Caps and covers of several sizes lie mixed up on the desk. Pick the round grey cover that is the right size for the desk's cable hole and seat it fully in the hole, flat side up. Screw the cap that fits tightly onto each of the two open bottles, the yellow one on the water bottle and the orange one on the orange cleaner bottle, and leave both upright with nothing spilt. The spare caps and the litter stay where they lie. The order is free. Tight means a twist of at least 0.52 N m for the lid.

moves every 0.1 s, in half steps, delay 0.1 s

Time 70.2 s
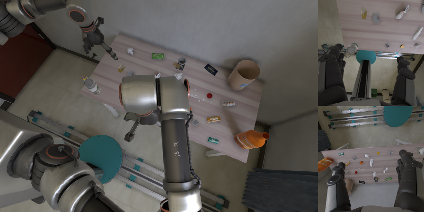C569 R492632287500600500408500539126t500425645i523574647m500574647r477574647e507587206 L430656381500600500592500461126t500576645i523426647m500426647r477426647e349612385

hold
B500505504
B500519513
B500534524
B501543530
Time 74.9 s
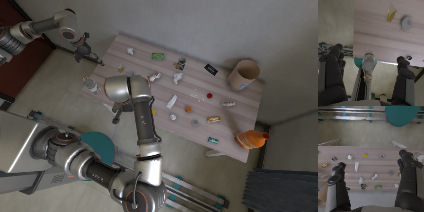C569 R469668308500600500404500529126t500425645i523574647m500574647r477587640e493623229 L398693395500600500596500471126t500576645i523426647m500426647r477426647e317649391

Rr500510493
Rr500505496
hold
Rr500501499
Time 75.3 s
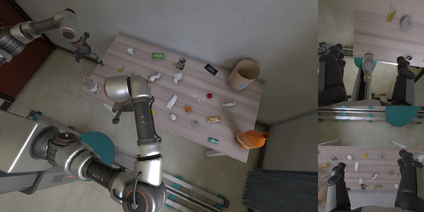C569 R469668308500600500404500529126t500424645i523574647m500574647r477602630e493623229 L398693395500600500596500471126t500576645i523426647m500426647r477426647e317649391

R509506505502496500500r500503497
R526518511502486502500r500503497
R545534520505474503500e519556507
R557550531506462503500r500503497e527578519
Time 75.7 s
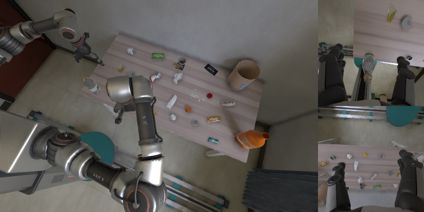C569 R472670309499600501403499525126t500424645i523574647m500574647r477601631e494626230 L398693395500600500596500471126t500576645i523426647m500426647r477426647e317649391

R560564542506452501500e529584532
R558572553504444499500e529582549
R548574560499440496500e527576563
R539568561497442492500
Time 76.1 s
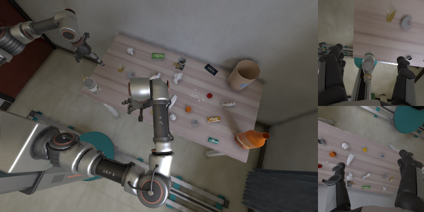C569 R484683318496600504401496490126t500424645i523574647m500574647r477600631e500643236 L399693395500600500596500471126t500576645i523426647m500426647r477426647e317649391

R527558553497450492500e516550558
R516540540497462492500
R507520523499478494500
R503508510500492498500
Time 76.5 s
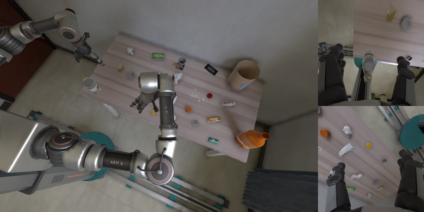C569 R491695329499600500411499454126t500424645i523574647m500574647r477600631e503655249 L399693395500600500596500471126t500576645i523426647m500426647r477426647e317648391

hold
hold
R500500500500498498500r500502498 Lt500499500i500501500m500501500r500501500
R498510500500492500500t500506500i500494500m500494500 L496502499496494499500t500494500i500506500m500506500r500506500
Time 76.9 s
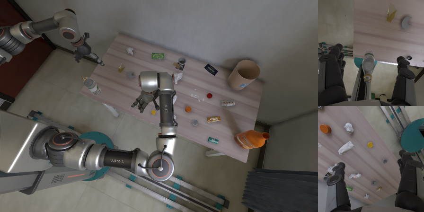C569 R491696330500600500413500451126t500424645i523574647m500574647r477600631e503656250 L398693395500600500596500471126t500576645i523426647m500426647r477426647e317648391

R498522500500482500500t500512500i500489500m500489500 L489506495491488495500t500488500i500512500m500512500r500512500
R498542500500466500500t500511500i500489500m500489500 L479512493486480490500t500489500i500511500m500511500r500511500
R496560503500452500500t500510499i500489499m500489499 L470516488480470487500t500490500i500510500m500510500r500510500
R497576505500438500500t500507499i500489499m500489499 L464520485476462485500t500493500i500504500m500504500r500504500
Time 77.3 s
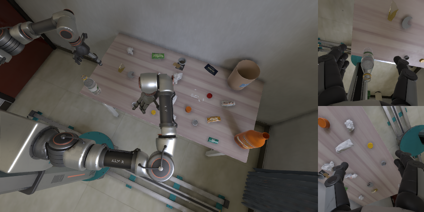C569 R491701330500600500421500439111t500434646i523563647m500563647r477600632e503656250 L396694394504600494598495479111t500566645i523437647m500437647r477437647e312652392

R497586505500430500500t500506500i500489500m500489500 L459522483472458484500t500498500i500499500m500499500r500499500
R498590502502428500500t500506500i500488500m500488500 L457524482469456482500t500497501i500504500m500504500r500504500
R498588500502428500500t500507500i500487500m500487500 L455524482469456480500t500503500i500502500m500502500r500502500
R498578500500434500500t500508500i500488500m500488500 L455524482469456480500t500498499
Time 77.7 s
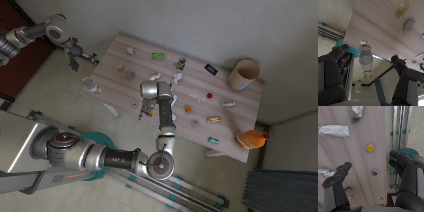C569 R490720331500600500461500408091t500442645i523550647m500550647r477600632e503659249 L388698390521595479597481513102t500561646i523441647m500441647r477441647e296663395

R498566500500444500500t500509500i500488500m500488500 L457524482469456482500t500488500i500505500m500505500r500505500
R500548500500460498500t500510500i500495500m500495500 L457524480469456482500t500499499i500501500m500501500r500501500
R502530500502476500500t500510500i500495500m500495500 L457524480469456480500t500496500i500503500m500503500r500503500
R500514500502488500500t500510500i500496500m500497500 L455524478469456480500t500504499i500498500m500498500r500498500
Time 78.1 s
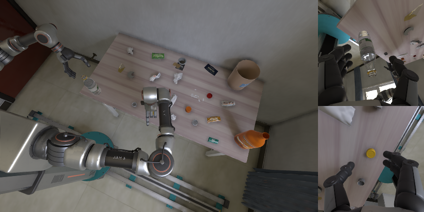C569 R490734331500600499502499400068t500451645i523537647m500537647r477600632e503663251 L379703385544585469583475549092t500555646i523445647m500445647r477445647e275677392

Rt500510500i500497500m500497500 L455524478469456482500
Rt500500499i500499500m500499500 L457524480469456482500
Rt500507499i500493499m500492499r500502499 L459524479469456480500t500501500
Rt500502500i500499500m500499500r500503497 L457526478471456480500
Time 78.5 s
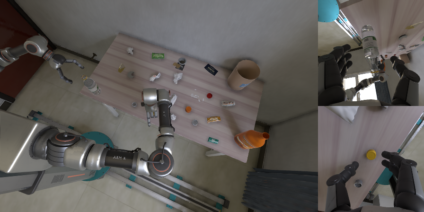C569 R490736331500600500507500400056t500460645i523534647m500534647r477600632e503663250 L370708381565570471557480579097t500558645i523444647m500444647r477444647e253688382

Rt500505500 L459526477471456482500
Rt500506500i500498500m500498500r500501499 L473530477474462483500
Rt500503500i500502500m500502500r500501499 L491536481478468485500
L510540485485476490500
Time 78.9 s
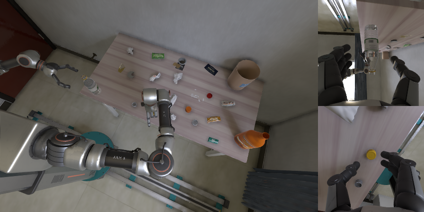C569 R490736331500600501507501400050t500464645i523531646m500532646r477602630e503663250 L362714376582554482526493596098t500559645i523443647m500443647r477443647e235695368

Rm500502500 L524538487491486493500
Ri500501500 L529532492495494497500
L524522497
L514510498
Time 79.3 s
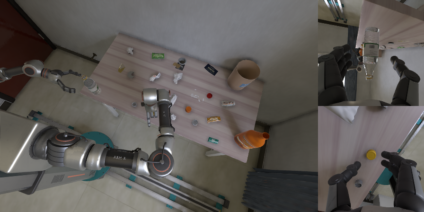C569 R490736331500600500507500400049t500466645i523533646m500533646r477602629e503663250 L366722373587548488514500599098t500559645i523443647m500443647r477443647e235701363

L504504499
hold
hold
R500510498
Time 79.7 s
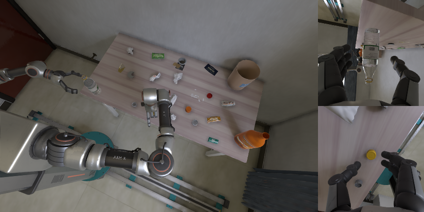C569 R490736331500600500507500400049t500466645i523533646m500533646r477602629e503663250 L368723373587548488514500599098t500559645i523443647m500443647r477443647e236702364

R500520498
R502528500
R502534500
R500530498
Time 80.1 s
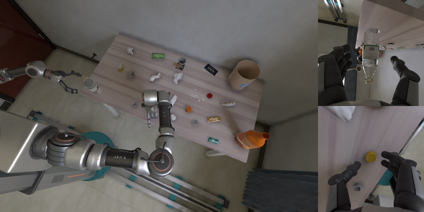C569 R490741331500600500507500400049t500466645i523533646m500533646r477602629e503664251 L368723373587548488514500599098t500559645i523443647m500443647r477443647e236702364

R500518498
R500508500
hold
hold
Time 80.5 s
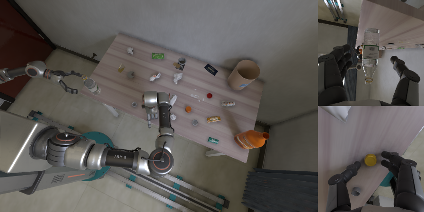C569 R490745331500600500507500400049t500466645i523533646m500533646r477602629e503666251 L368723373587548488514500599098t500559645i523443647m500443647r477443647e236702364

hold
R502502500
R504504499
R502506500
R500506500
R500504500
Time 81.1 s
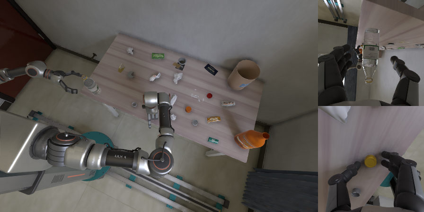C569 R491745331500600500507500400049t500466645i523533646m500533646r477602629e503666251 L368723373587548488514500599098t500559645i523443647m500443647r477443647e236702364

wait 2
Rt500506500i500495500m500495500
Rt500511500i500489500m500489500
R500504502t500512500i500488500m500488500
Rt500512500i500489500m500489500
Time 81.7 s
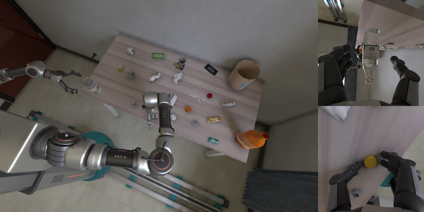C569 R491746331500600500507500400042t500469645i523529646m500529646r477602629e503666251 L368723373587548488514500599098t500559645i523443647m500443647r477443647e236702364

Rt500503499i500499500m500499500
Rt500508498i500495499m500495499r500496503
Rt500513495i500492497m500491497r500494505
Rt500515495i500490497m500489497r500494505
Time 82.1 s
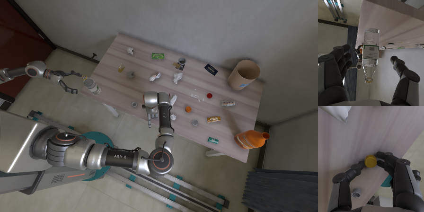C569 R491746331500600501507501400028t500476645i523521646m500522646r477601630e503666251 L368723373587548488514500599098t500559645i523443647m500443647r477443647e236702364

R500498498t500514495i500492497m500488496r500494505
R500486500i500495499m500487497r500494505
R496470503500496500500t500511497i500497500m500487497r500493505
R489454506500486500500t500508498i500499500m500489497r500493504
